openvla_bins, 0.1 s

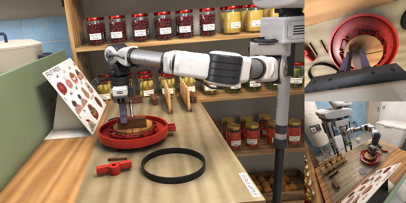R -98 58 1042, 7 96 28, -4 -28 96, 25. Base. Camera 432, -8 -96 -27

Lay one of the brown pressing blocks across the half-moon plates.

128 128 128 128 128 128 93 128 128 128
